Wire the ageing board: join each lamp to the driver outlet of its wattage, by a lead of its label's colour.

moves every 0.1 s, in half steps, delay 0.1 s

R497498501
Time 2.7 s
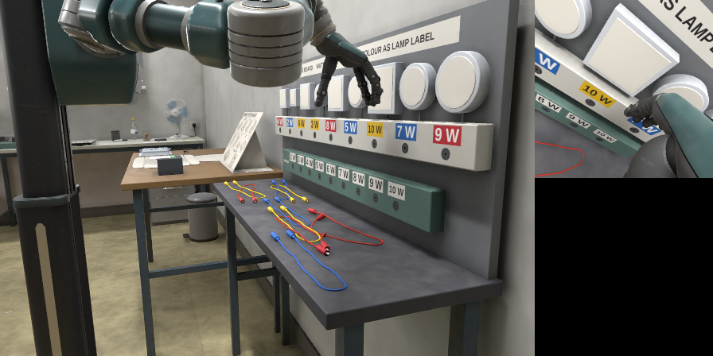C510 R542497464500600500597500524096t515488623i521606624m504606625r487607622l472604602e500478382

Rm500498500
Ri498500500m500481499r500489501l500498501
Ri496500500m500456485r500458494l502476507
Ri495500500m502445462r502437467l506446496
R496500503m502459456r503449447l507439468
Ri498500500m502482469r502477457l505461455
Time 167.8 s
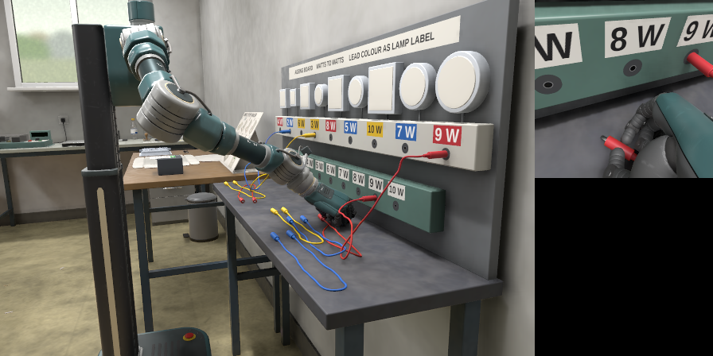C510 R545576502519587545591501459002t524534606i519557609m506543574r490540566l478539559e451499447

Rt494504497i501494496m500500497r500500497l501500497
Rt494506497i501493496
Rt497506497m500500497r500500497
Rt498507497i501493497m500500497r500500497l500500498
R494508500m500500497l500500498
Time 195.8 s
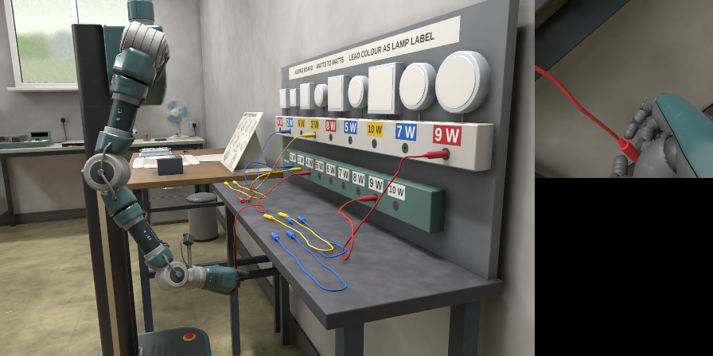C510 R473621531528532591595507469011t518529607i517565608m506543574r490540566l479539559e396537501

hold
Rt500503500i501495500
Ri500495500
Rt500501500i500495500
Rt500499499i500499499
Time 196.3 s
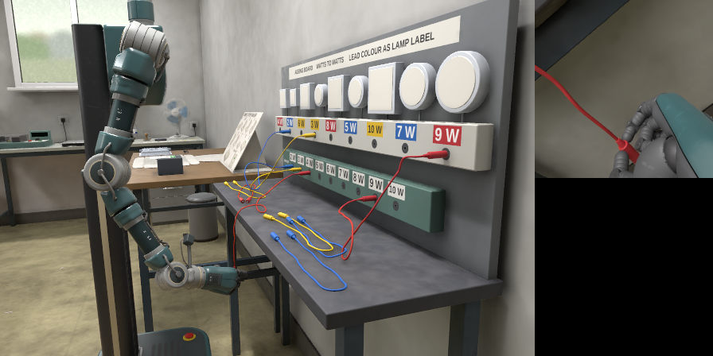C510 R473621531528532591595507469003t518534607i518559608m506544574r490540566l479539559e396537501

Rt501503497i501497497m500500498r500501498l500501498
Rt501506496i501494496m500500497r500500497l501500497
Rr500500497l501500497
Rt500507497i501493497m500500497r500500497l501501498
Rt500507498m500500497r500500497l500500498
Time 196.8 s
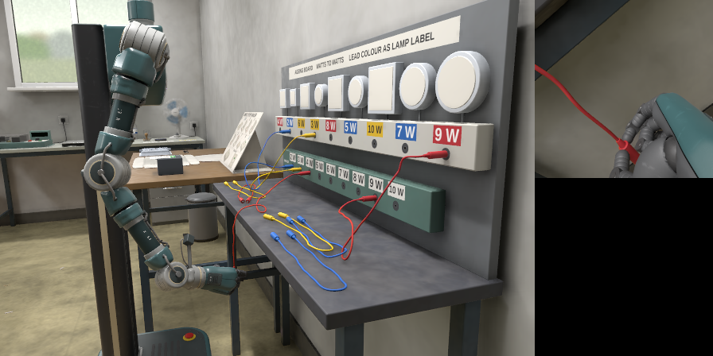C510 R473621531528532591595507469001t518534605i519557607m506544571r490540563l479539557e396537501

Rm500500497r500500497l500500498
Rm500500497r500500497l500500498
hold
Rm500500497r500501497l500501498
hold
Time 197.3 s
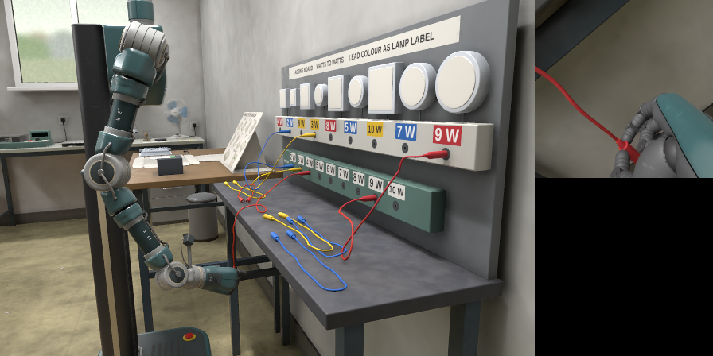C510 R473621531528532591595507469001t517535606i518557607m506544567r490540559l479540553e396537501

Rm500500497
Rm500501498r499501499l500501499
R498496500t501508496i501492496
R494476498t501511494i502489494r499502499l500501499
R486454496e446478493
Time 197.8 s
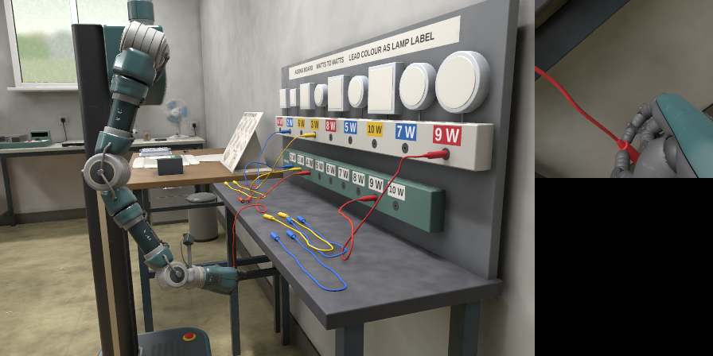C510 R472621531528532591595507469001t517535606i518557607m506545563r490542557l478541551e396537501

R478432492t502512495i503488494e428466475
R476420490e427452447
R476414490500500498500e437442427
R476412492e445440431
R480410496498498496500e449444449
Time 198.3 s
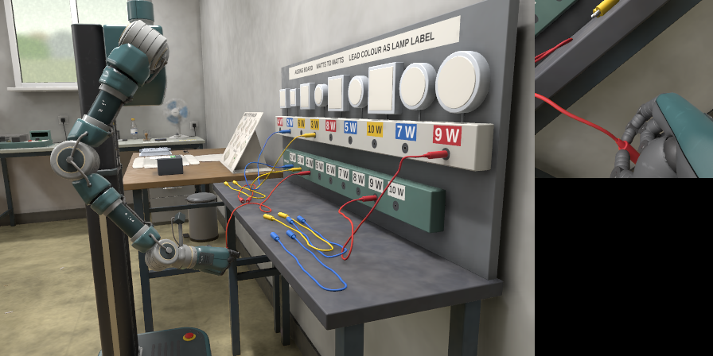C510 R468606529528532591595507469001t518535606i518557608m506545563r490543556l478542551e379527490

R488408498496496494500e455448461
R502404502494492488500e467454464
R512400506492488484500e479460462
R524398510488486478500e491466460
R534398515484484474500e505472456
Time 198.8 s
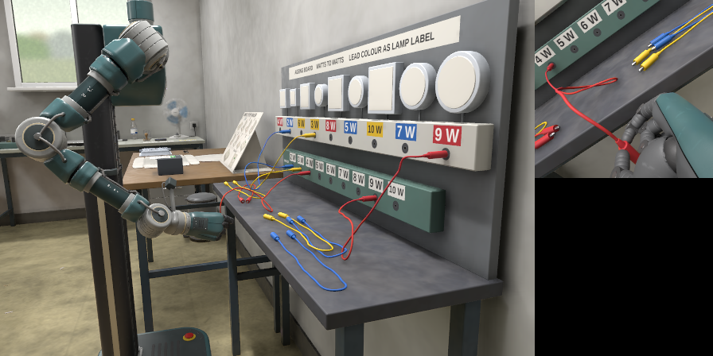C510 R465578528525535590596498474001t518535606i519557608m506545563r490543556l478542551e368513478

R540398519484482472500e517480454
R542400521484482472500
R542404523484482472500
R542406527482482470500
R544408531482482470500
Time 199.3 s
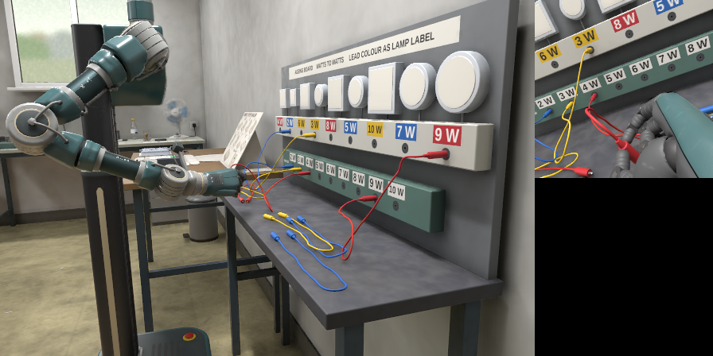C510 R475551532521543588595471492001t518535606i519557608m506545563r490543556l478542551e373507465

R544410533484482472500
R545412535484482472500
R545414535482482472500
R545414537482482472500
R545412537484482472500
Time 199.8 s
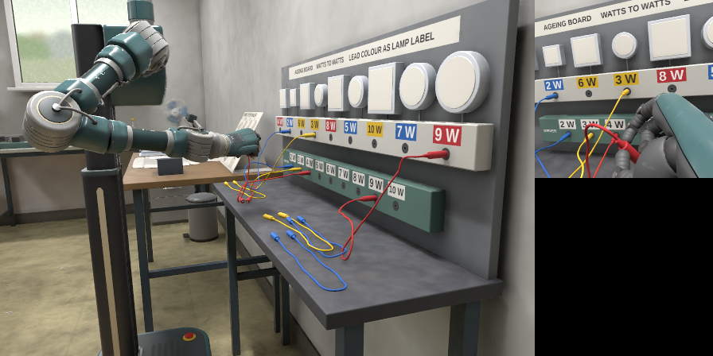C510 R487528540518553583584448514001t518535606i519557608m506545563r490543556l478542551e395502447

R543412537484482472500
R543414537484482472500
R541418537484484472500
R537420537484484472500
R526438532488488478500
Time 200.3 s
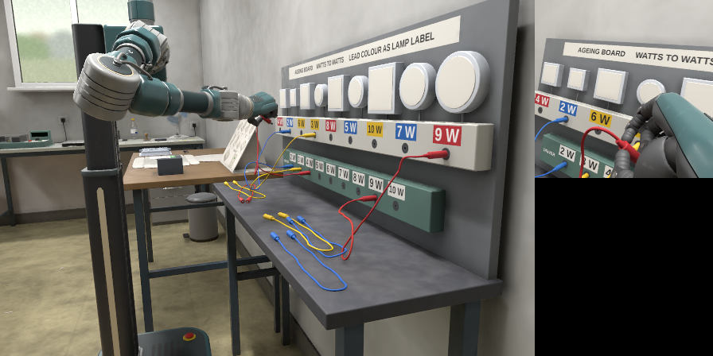C510 R499506549519561577565433536001t518535606i519557608m506545563r490543556l478542551e430485435

R516462524492492486500
R508474520496494490500
R506476520496494490500
R506476520496494492500
R508474520496494492500
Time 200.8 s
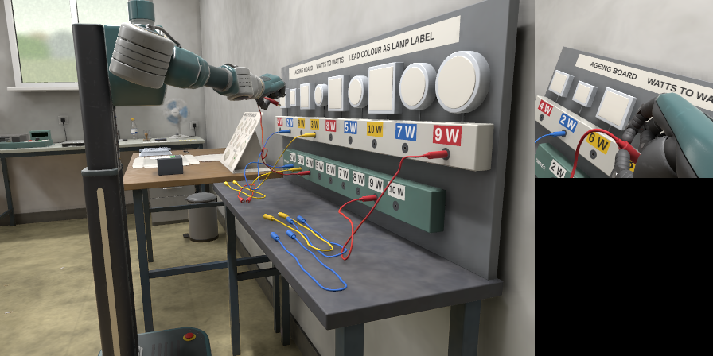C510 R503496554521564574552429546001t518535606i519557608m506545563r490543556l478542551e445473434

R506474522494496490500
R504478526494496490500
R502478528496494490500
R502480528496494492500
R500480526494494492500
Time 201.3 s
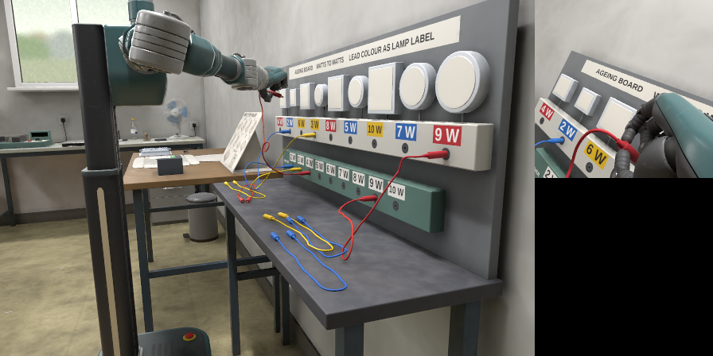C510 R505490559523566572543427553001t518535606i519557608m506545563r490543556l478542551e453468436

R500480526494496492500
R500480524494496492500
R497476540494492488500e538494519
R491470572490488480500e571492539
R483472596486484476500e595484565
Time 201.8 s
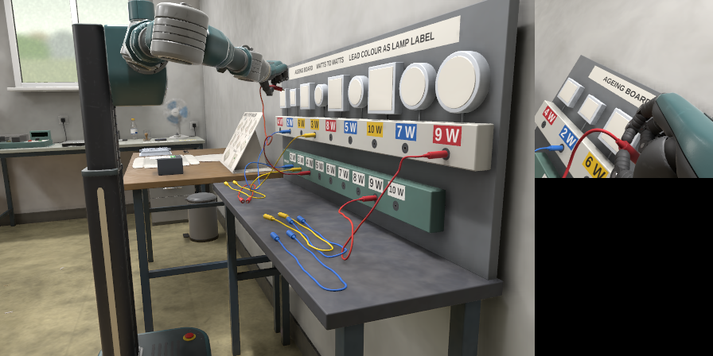C510 R506485566525568569534427559001t518535606i519557608m506545563r490543556l478542551e462465440

R474482606484484476500
R466492609486488478500
R460498607488488480500i503488492
R460502605490488482500
R462510605490490482500
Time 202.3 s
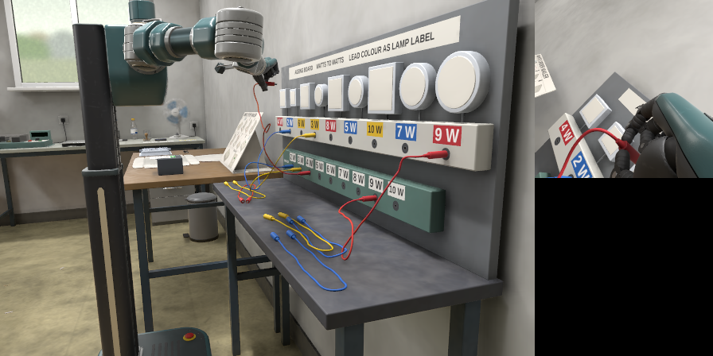C510 R500482593530571564511431572001t518535606i518557608m506545563r490543556l478542551e489462462

R466520605490490482500e560498617
R472530602488488482500
R479544596490488482500
R487560588490490484500
R495572580492492484500
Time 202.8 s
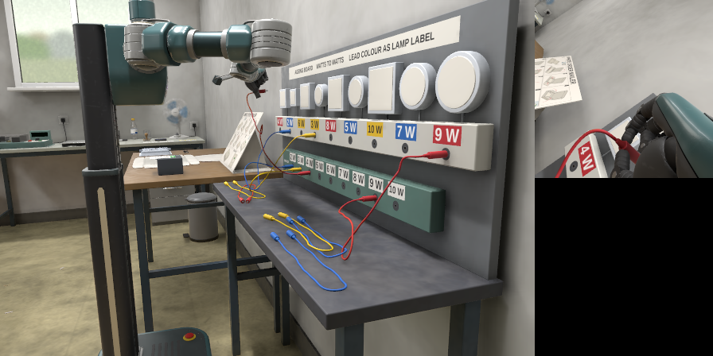C510 R492489620535572560492439579001t518535606i518557608m506545563r490543556l478542551e504462493

R505580572492492486500e505542574
R511586564492492488500e501540562
R515584560494492488500e497540556
R521570552494492490500e495534548
R531544538496494492500e497514534
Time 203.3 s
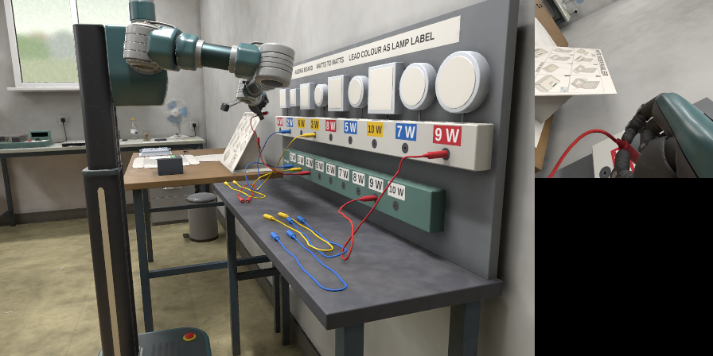C510 R495510638539572557479447582001t518535606i519557608m506545563r490543556l478542551e505473513

R530520524498498494500e500498518
R516504510498500496500e500498508
Re500500502
R498498500500500500500
R498500500
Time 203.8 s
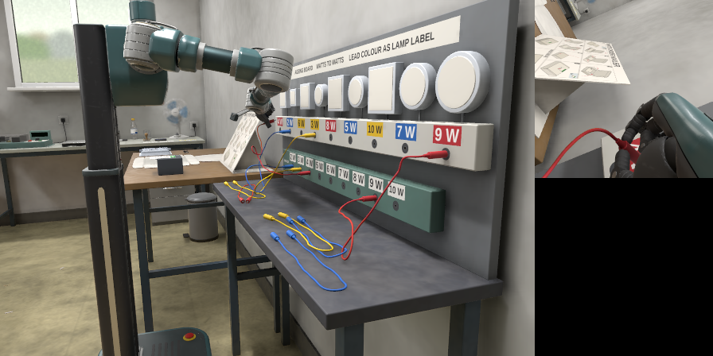C510 R500516644541572556474450583001t518535606i519557608m506545563r490543556l478542551e505475518

hold
hold
hold
R494500502
hold
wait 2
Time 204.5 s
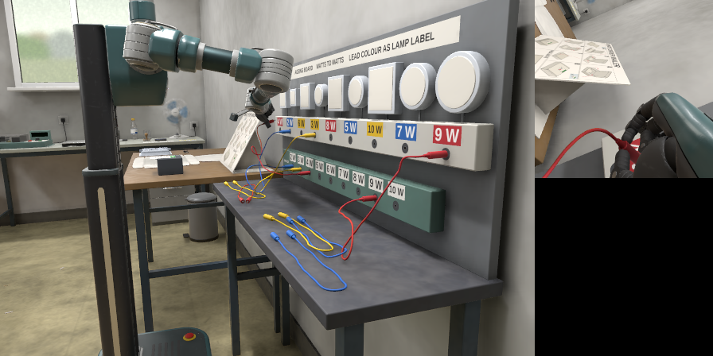C510 R500516644541572556474450583001t518535606i519557608m506545563r490543556l478542551e505475518

R500478490
R504458478
R506448474
R506454476t501511495
R502472486
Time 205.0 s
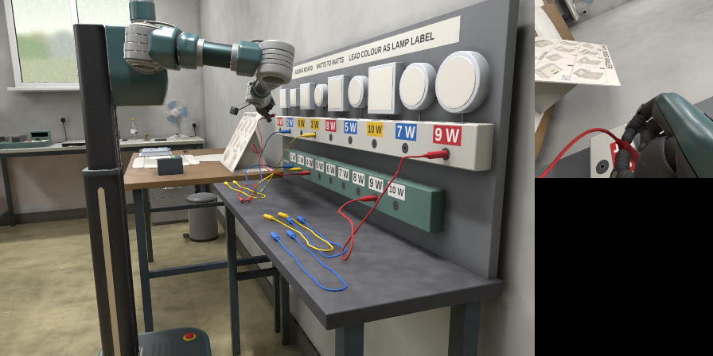C510 R501509640541572556474450583001t518535606i519557608m506545563r490543556l478542551e506469514

hold
hold
hold
hold
R498520512
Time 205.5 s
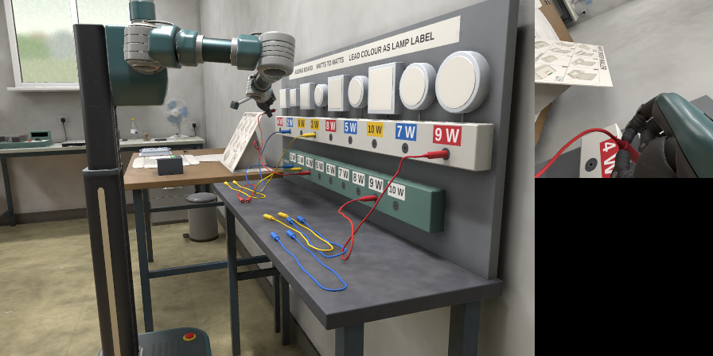C510 R502506638541572556474450583001t517535606i519557608m506545563r490543556l478542551e506465512

R498540526500502500500
R497556534
R497560536498504500500i503487491e491548536
R497562534e487550538
R499558534500504500500e485550534
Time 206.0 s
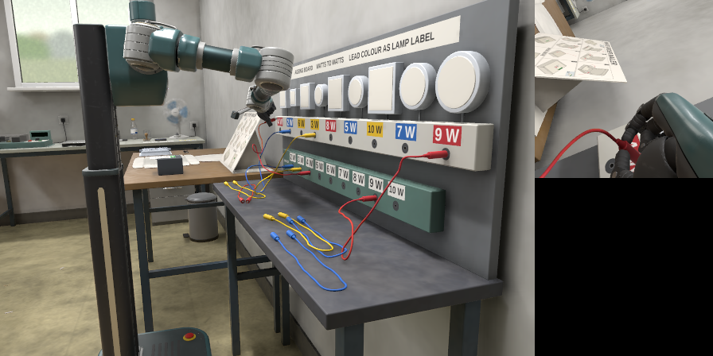C510 R502517644542572555476450583001t517535606i519557607m506545563r490543556l478542551e505475519

R504546528e486540528
R510532522500502502500e490526518
R508516512e494514510
Re498506504
hold
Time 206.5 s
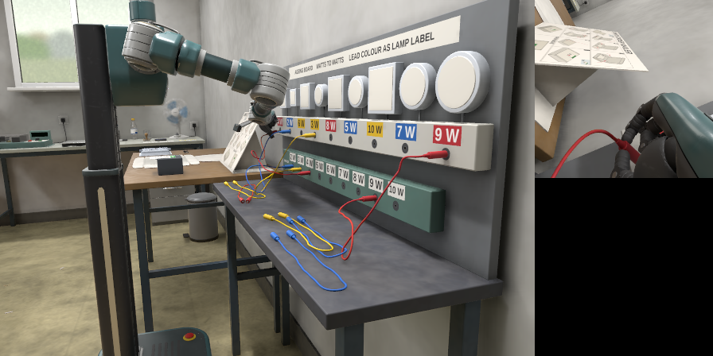C510 R503527651542573554478450584001t517535606i519557607m506545563r490543556l478542551e502483525

hold
hold
hold
R500500502498496500500
R502500502498492500500
R502498502498492500500
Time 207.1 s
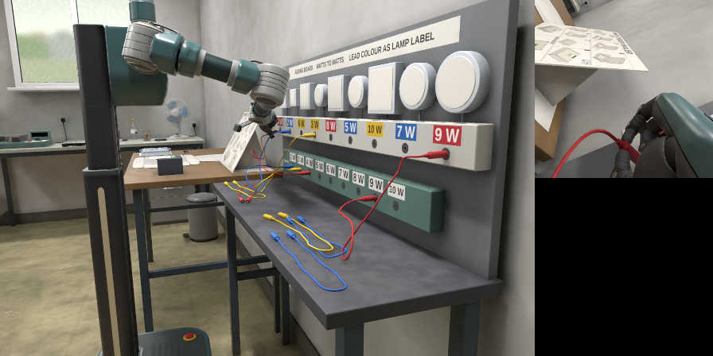C510 R504527651541573554477451584001t517535606i519557607m506545563r490543556l478542551e502483525

R504498502
R504498502
R504498502
R506496502
R506494500
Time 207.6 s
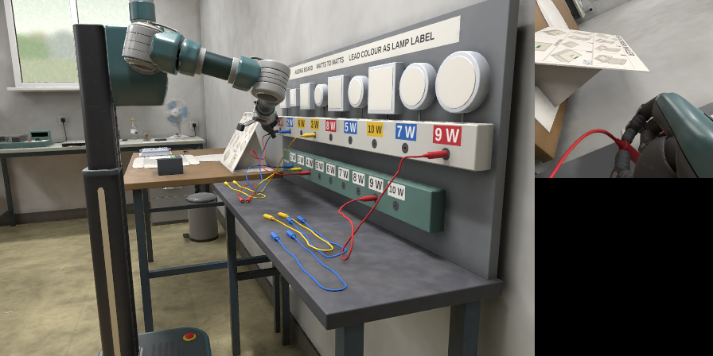C510 R505527651539574555474451584001t518535606i519556607m506545563r490543556l478542551e503481525

R506492498
R506490496
R506488496
R508488494
hold
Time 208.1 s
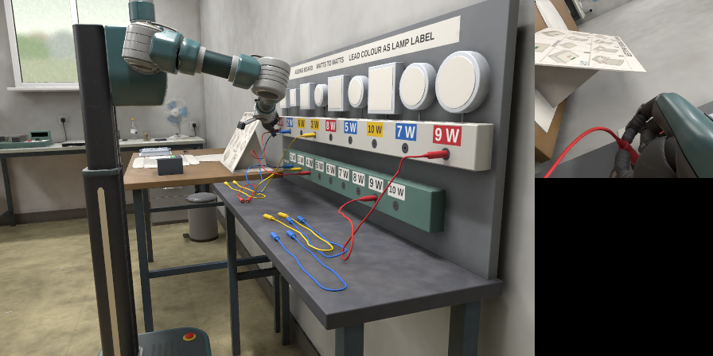C510 R505525651539574555474451583001t518535606i519557607m506545563r490543556l478542551e503479525

hold
hold
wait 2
R508496498t502514494i504484489
R510496498t503522488i505479483
R512496498t503522487i506478482
